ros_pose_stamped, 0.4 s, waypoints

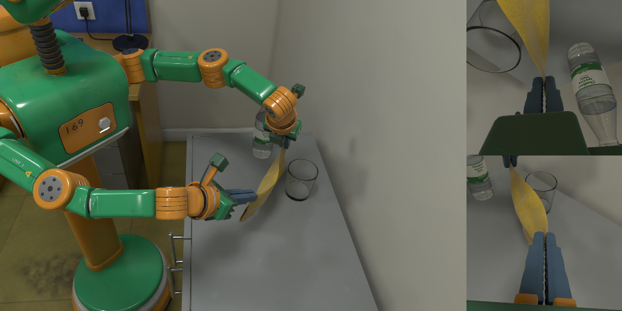R 493 146 152, 13 83 -54, 99 -16 1, 2. L 444 354 139, -13 48 -87, -97 -24 1, 3. Camera 761 -264 738, -45 57 -69, 76 65 5
right_pose: {position: {x: 0.4934, y: 0.1463, z: 0.1519}, orientation: {x: -0.666, y: -0.572, z: -0.366, w: 0.309}}
right_gripper: {position: 0.0019}
left_pose: {position: {x: 0.4436, y: 0.3541, z: 0.1387}, orientation: {x: -0.761, y: 0.595, z: 0.205, w: 0.156}}
left_gripper: {position: 0.0029}

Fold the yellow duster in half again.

right_pose: {position: {x: 0.4843, y: 0.1401, z: 0.1334}, orientation: {x: -0.650, y: -0.592, z: -0.371, w: 0.299}}
right_gripper: {position: 0.0033}
left_pose: {position: {x: 0.4335, y: 0.3518, z: 0.1211}, orientation: {x: -0.763, y: 0.590, z: 0.196, w: 0.174}}
left_gripper: {position: 0.0056}
